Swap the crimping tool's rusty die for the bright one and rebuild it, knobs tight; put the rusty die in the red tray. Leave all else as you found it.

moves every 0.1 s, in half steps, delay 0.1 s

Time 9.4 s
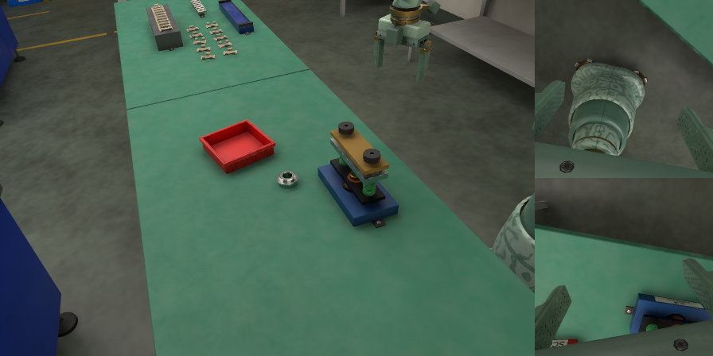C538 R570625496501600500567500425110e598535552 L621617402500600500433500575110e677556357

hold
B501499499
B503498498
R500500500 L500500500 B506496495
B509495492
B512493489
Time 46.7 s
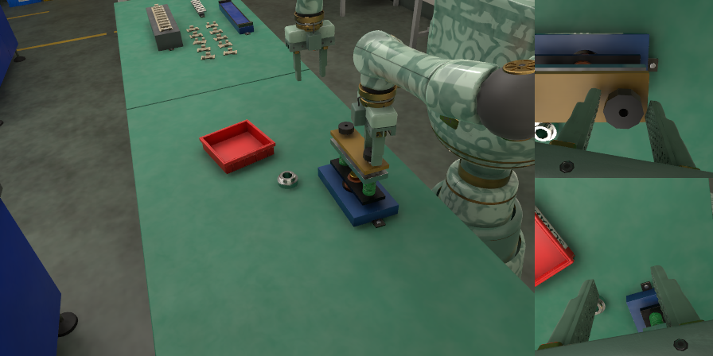C538 R515625500500600500598500522052e531569571 L540637428501600500488500401045e568570363

L502500500500618500500
L502498500502616500500
L502498500502616500500
L502498498502616500500
L500498500500616500500
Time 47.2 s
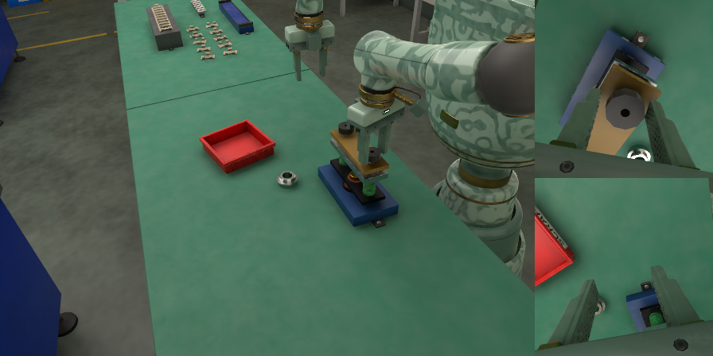C538 R516625500500600500598500522052e531569571 L541637428500600500408500461045e567562364

L500500500500616500500
L500500500500616498500
L502500500502614498500
L500498500502604500500
L502498500502588500500
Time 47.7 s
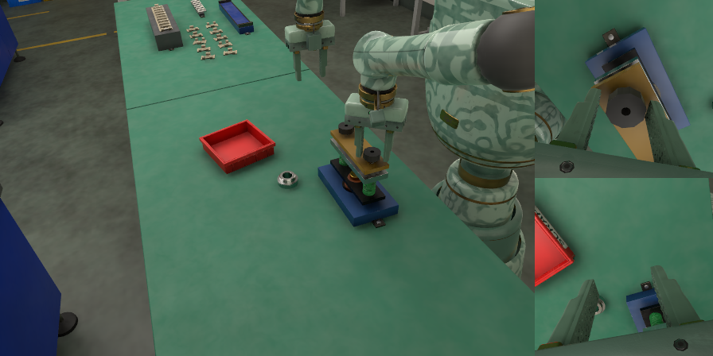C538 R515625500500600500598500522052e531569571 L541637428500600500413500550045e566556366

L502498500500562500500
L500500500500538500460
L500500500500516500460
L503498496498498500465
L502498498500486500500
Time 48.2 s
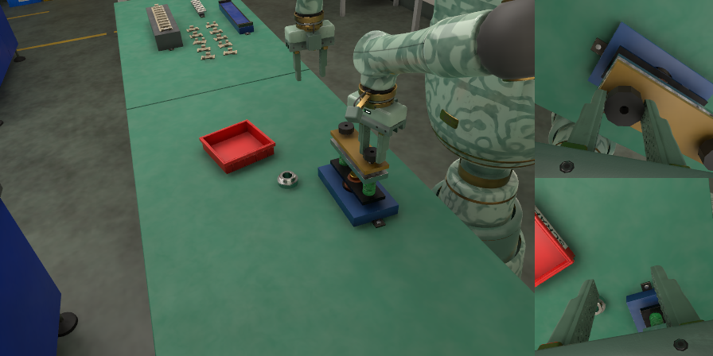C538 R515625501500600500598500522052e531569571 L540637429500600500440500580035e566554367

L502498498500472500500
L502498498498438500500
L502498498498402500500
L503498496498386500500
L503498496498382500500
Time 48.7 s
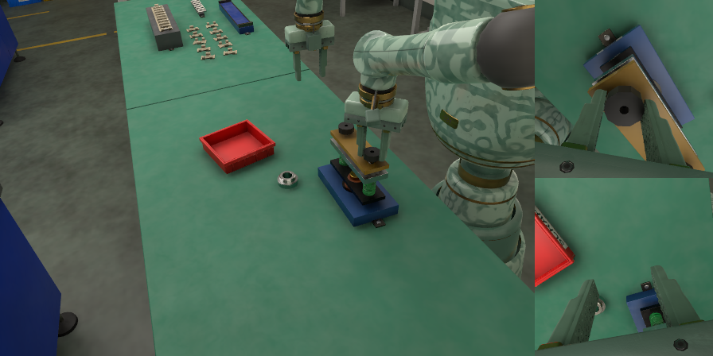C538 R515625501500600500598500522052e531569571 L540637429500600500405500530035e566557366

L505498497498382500500
L505498497498380498500
L505498497498378498500
L505498497498380498500
L507498497498382498500
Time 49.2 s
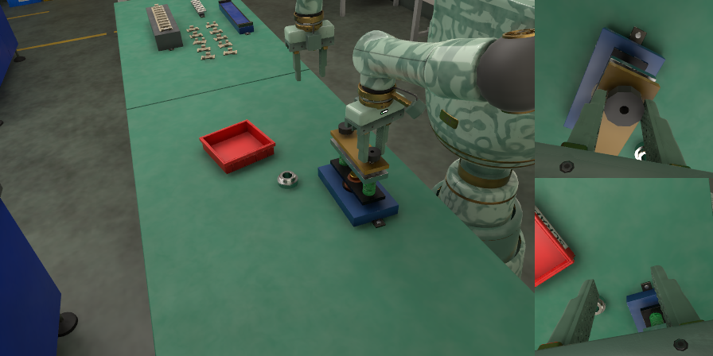C538 R515625501500600500598500522052e531569571 L540637429500600500426500433035e567564364

L507498497498380498500
L507498497498380498500
L506498499498380498500e505540495
L506496499498382498500
L506496499500382498500
